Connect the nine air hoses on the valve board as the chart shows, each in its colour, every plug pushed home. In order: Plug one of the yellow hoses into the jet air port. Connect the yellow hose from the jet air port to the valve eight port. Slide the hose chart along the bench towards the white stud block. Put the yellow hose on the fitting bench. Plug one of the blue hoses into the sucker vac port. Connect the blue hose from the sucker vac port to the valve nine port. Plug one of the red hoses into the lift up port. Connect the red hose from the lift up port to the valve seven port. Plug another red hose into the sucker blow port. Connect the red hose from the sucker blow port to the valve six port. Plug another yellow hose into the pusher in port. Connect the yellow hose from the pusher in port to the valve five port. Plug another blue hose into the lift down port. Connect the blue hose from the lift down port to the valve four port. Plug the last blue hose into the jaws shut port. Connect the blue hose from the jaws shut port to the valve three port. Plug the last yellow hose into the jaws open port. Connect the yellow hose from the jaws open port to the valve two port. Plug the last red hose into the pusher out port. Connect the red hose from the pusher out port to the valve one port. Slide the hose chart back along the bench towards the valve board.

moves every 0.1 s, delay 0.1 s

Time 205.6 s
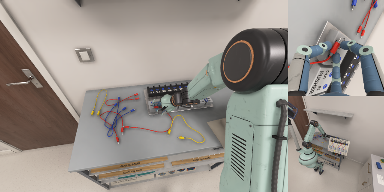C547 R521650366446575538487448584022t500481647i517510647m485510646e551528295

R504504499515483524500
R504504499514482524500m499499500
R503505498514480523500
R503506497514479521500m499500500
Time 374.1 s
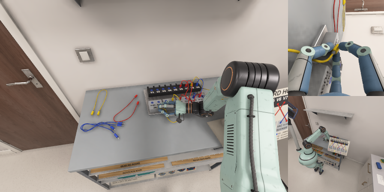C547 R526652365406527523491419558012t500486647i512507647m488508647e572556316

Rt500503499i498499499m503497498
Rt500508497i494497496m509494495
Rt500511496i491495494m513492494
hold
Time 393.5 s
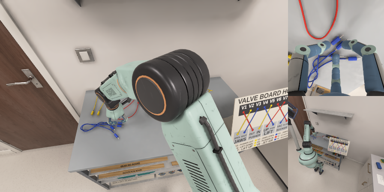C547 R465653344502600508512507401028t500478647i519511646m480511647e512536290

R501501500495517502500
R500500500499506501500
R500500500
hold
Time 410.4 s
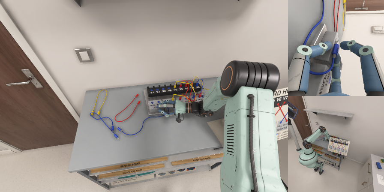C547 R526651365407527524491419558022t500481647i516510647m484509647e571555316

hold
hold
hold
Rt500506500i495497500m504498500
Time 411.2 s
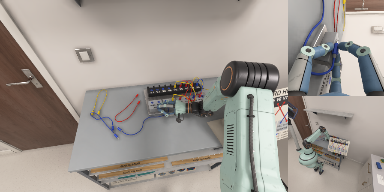C547 R526651365407527523491419558013t500486647i512507647m487508647e571555316

Ri497498499
Rt500506497i494497496m507496496
Rt500510495i491495493m512493493
Rt500510495i491494494
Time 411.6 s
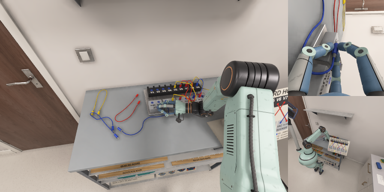C547 R526651365407527523491419558011t500487647i510506647m487508647e571555316

hold
Rm510493495
hold
hold
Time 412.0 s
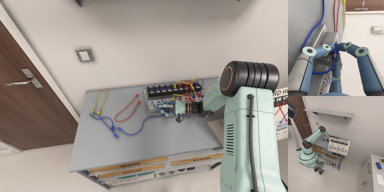C547 R526651365407527523491419558009t500488647i510506646m489507646e571555316

R500481499491494496500
R500462498482488491500
R503455497478486486500
R507459497476487482500t500510495i489493494m511492494
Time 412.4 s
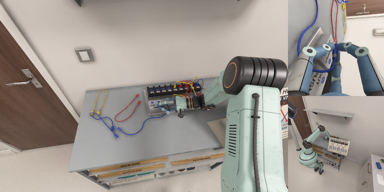C547 R526644364407535512481428567009t500488647i510506646m489507647e569549312

R518465499476489477500t500511495i488493493m513491493
R529473500478491473500t500512494i487492492m513491492
R537484500482495469500
R540493501486498467500
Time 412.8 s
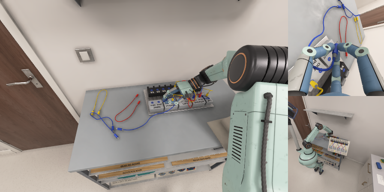C547 R534630362423561481452464580008t500488647i510506646m489507647e565540306

R541497501491501466500
R541498503495503465500
R539498508500505465500
R536499515504507466500
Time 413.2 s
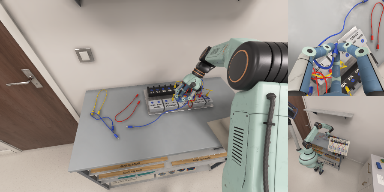C547 R552628363460587470445503584008t500488647i510506646m489507646e562537304

R528499525509509467500
R520501533514510468500
R513508535519511471500
R509518533522510475500
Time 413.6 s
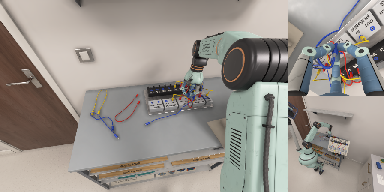C547 R566629373502599484462516591008t500488647i510506646m489507646e557534302

R505532525518507483500
R502541516511504490500
R501530508506501496500
hold
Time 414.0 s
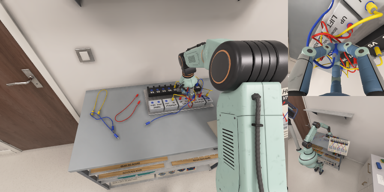C547 R570641384528596505475502597008t500488647i510506646m489507646e552537305

hold
hold
R500501500
R500501500499500500500
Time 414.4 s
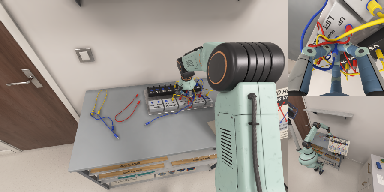C547 R570643385528596508475500597008t500488647i510506646m489507646e551538306

R501503499496501504500
R501505499494501507500
R501505500495500506500
R501504500
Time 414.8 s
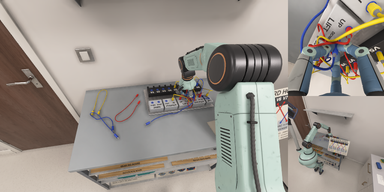C547 R570645384523597503475503597008t500488647i510506646m489507646e553540307

R500504500
R500503500
R500504500
R500505500
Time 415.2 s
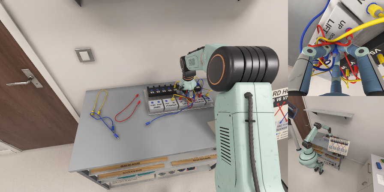C547 R570646384521598501475505597008t500488647i510506646m489507646e554541309

R500505500
hold
hold
R500501500
R500497500
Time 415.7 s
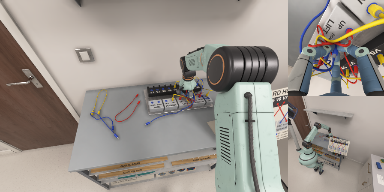C547 R570646385521598501475504597008t500488647i509506646m489507646e554541309

R500497500
hold
hold
hold
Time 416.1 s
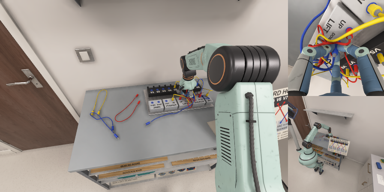C547 R570645384521598501475505597008t500488647i509506646m489507646e554541308

R500499500498487501500
R500499500496473502500
R501498499495467502500
R501498499495467502500
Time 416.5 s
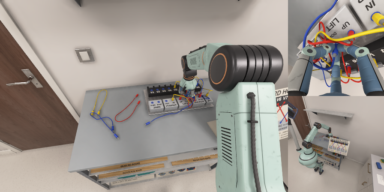C547 R570645384519598502451507587008t500488647i509506646m489507646e554540308

R501498499495467502500
R501499498496466502500
R501498497497466501500
R501498498497469501500
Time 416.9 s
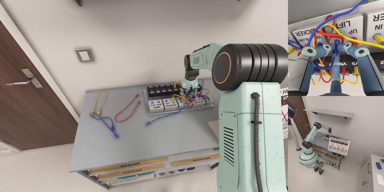C547 R570645384514599504415510552008t500489647i508507646m488506646e555539306

R501499499498480501500
hold
R500500500500499500500
hold
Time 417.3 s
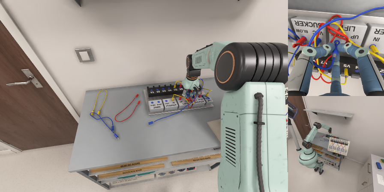C547 R570644384512599505405510531008t500489647i509507646m488506646e556538306

hold
hold
R500501499506499500500
R500502499511499500500
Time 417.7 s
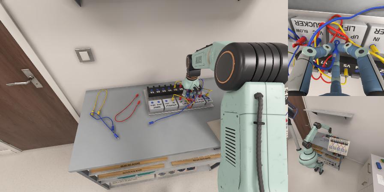C547 R570644384512599506405510531008t500489647i509507646m488506646e556538306

R501501499513499500500
R501502499512499500500
R500502500507499500500
R500500500
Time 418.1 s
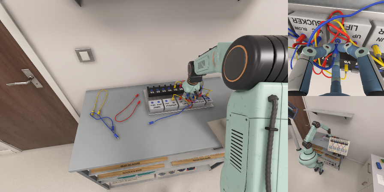C547 R571645384512597523405504530008t500489647i509507646m488506646e556532300

hold
R500500500
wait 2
R500501500
hold
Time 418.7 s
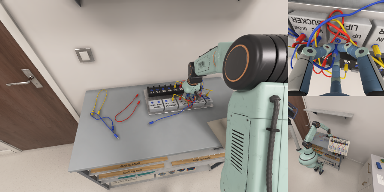C547 R570645384512596524405504530008t500489647i509507646m488506646e556532300

R500502500
R500503500
R500504501
R501504501
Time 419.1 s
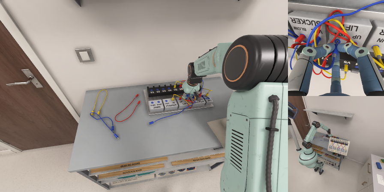C547 R570646384512596524405504530008t500489647i509507646m488506646e556532300

R501504500
R500504500
hold
hold
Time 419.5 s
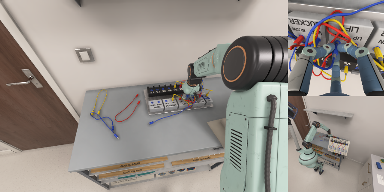C547 R571647384512596524405504530008t500489647i509507646m488506646e556533301

hold
Rt500517491i481487487m522488486
R500503500t500523486i475484480m528484479
R500505500i474484479m528484478
R500508500
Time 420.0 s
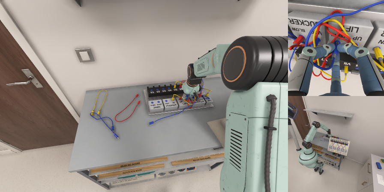C547 R571647384512596524405504530007t500489646i508507645m489506646e556533301

R500510500
R500510500
R500511500
R500513500
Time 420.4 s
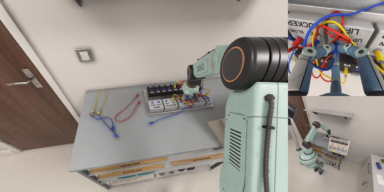C547 R571649385512596524405504530007t500489646i507507645m488506646e556534302

hold
hold
R500505500
R500502500
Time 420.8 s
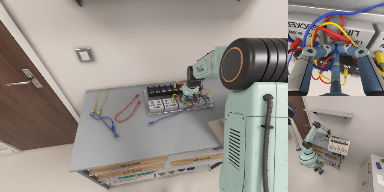C547 R571650385512596524405504530007t500489646i507507645m488506646e556534303

R500502500
R500502500
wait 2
R500501500t500519488i479485483m525487482
Rt500503495i495494494m509496493
Rt500485500i514505501m490507500
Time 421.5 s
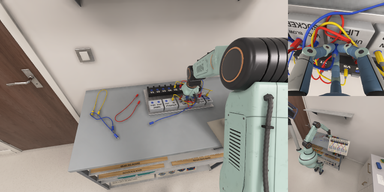C547 R571650384512596524405504530007t500489646i507507645m488506646e556534302

R500499500t500478501i521510502m483511501
R501494500t500477501i523512502m481512501
R500490499t500483501i522511502m488507501
R499483499t500490500i517509501
